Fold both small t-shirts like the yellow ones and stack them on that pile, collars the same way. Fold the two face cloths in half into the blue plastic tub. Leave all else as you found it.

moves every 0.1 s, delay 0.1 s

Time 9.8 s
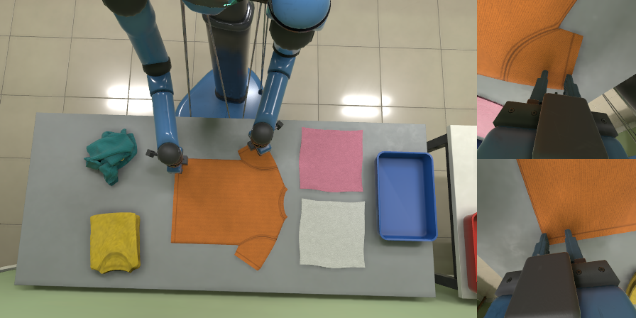C580 R440862308500600500497500400034e427802387 L518862326500600500453500589034e540796403

R500501500
R500502500 L500501500
R500502500
R500502500 L500501500
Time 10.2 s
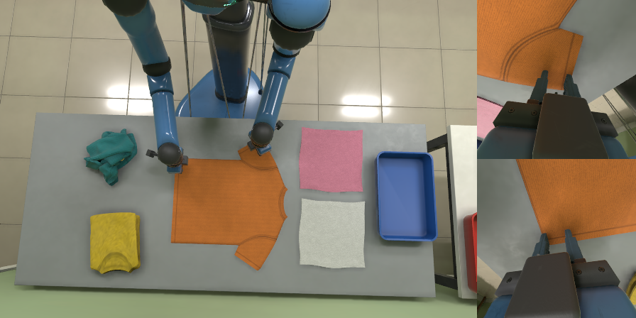C580 R440862308500600500497500400034e427802387 L518862326500600500453500589034e540796403

R500502501
R500502500 L500501500
R500502500
L500501500
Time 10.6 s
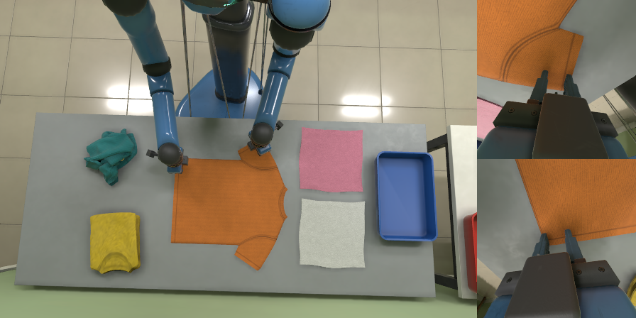C580 R440863308500600499497499400034e427802387 L518863326500600500454500589034e540796403

hold
R500502500
hold
hold
L500501500
hold
L500501500
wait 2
L500502500
R500502500500500499494 L500502500501500500494
L501501499
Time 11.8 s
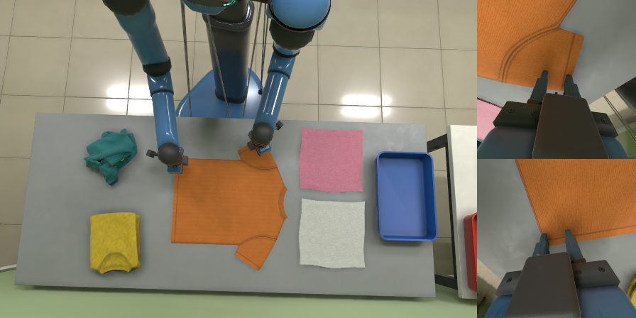C580 R440863308500600499497499400034e427802387 L518863326500600500454500589034e540796403

R500503499500500500490 L501501499500500500490
R500502497 L501501498
R500502497501500500493 L501502497500500500493
R500503497 L501502497
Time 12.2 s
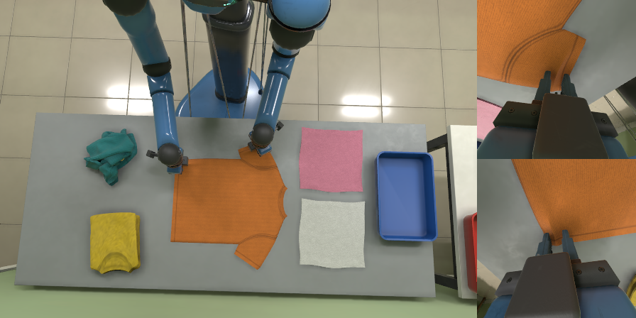C580 R440863307500600499497499400018e427802386 L519863326500600500454500589018e540796402

R500503497500500500494 L502501497500500500494
R500503497 L502502497
R500503498500499500496 L501502497500500500497
R500503497 L501502497
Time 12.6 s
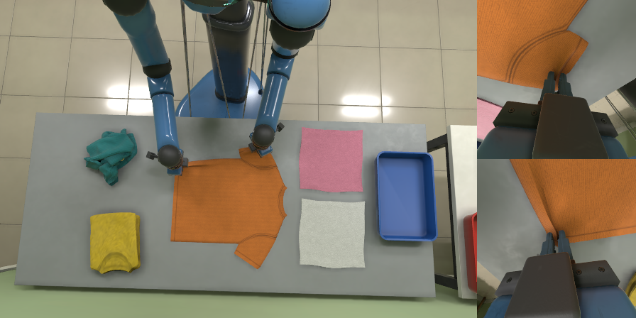C580 R440863306500600499497499400007e427801385 L519863324499600500454500589007e539796402

L502502497500500500495
R500503498
hold
R500502499 L500502499
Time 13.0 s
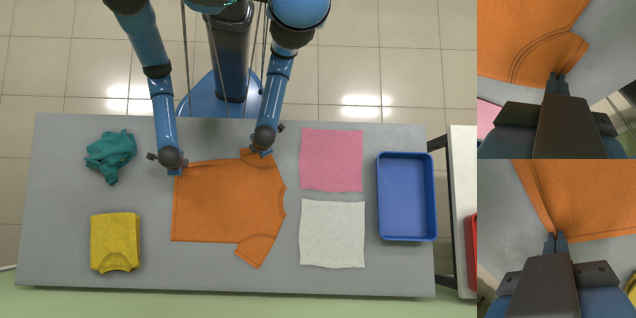C580 R440863305500600499498499400007e428801384 L520863324499600500454500589004e538797401

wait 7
R500502499 L500501499
R500501499 L500498498
R500499498 L500494497500501499500
R499498498 L500490496500502499500
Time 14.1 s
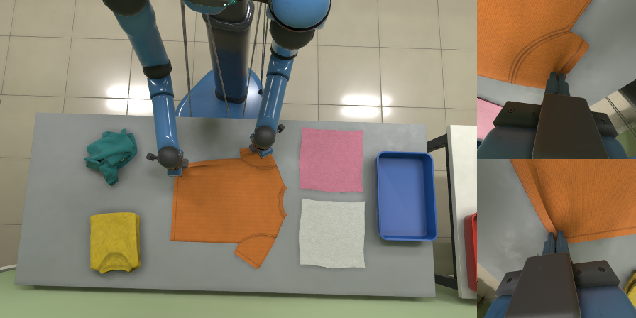C580 R440863305500600499498499400006e428801384 L520863323499600500454500589004e538797401

R499497498501501499495 L500487496500502500500
R500495499 L500486495500503500500
R500494499500500500500 L500486493500503500500
R500495497 L499484490500504500500
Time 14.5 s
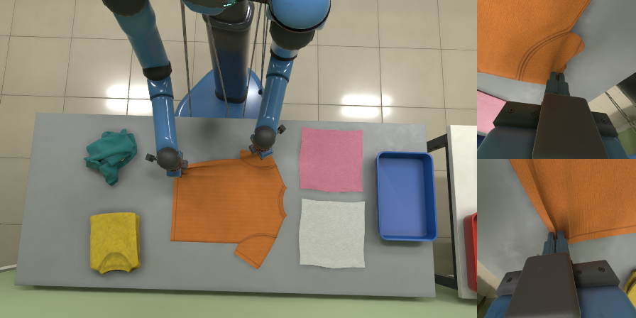C580 R440862304501600500497500400005e428801383 L520858322500600500457500590004e538797399

R500495496501500500500 L499484489500506500500
R500494496502500500500 L500483487500507500500
R499494496502500500500 L500483484500508500500
R499494495502500500500 L499484482500509500500
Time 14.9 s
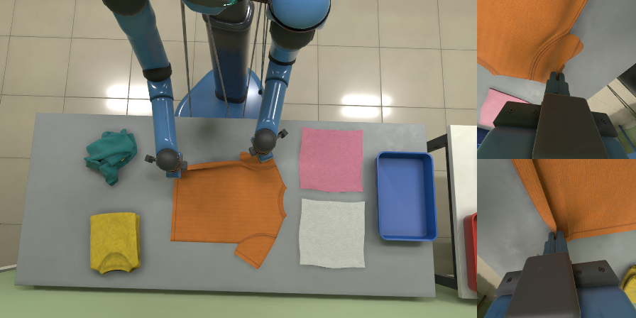C580 R440859303501600501497501400004e428801381 L520850317500600500464500593004e536799394

R500494494503500500500 L499485480500510500500
R500495494504500500500 L499486477500511500500
R499496493504500500500 L499488475501512500500
R499497492504500500500 L499490473501513500500
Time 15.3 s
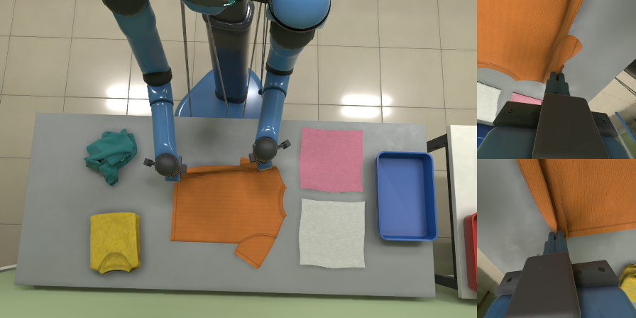C580 R440857300501600506497506400004e429800376 L519843308500600500479500598004e534801384

R500497492504500500500 L499493472500514500500
R500498492505500500500 L498496471501515500500
R500498492505500500500 L498498471501515500500
R500499491506500500500 L499501471502514500500
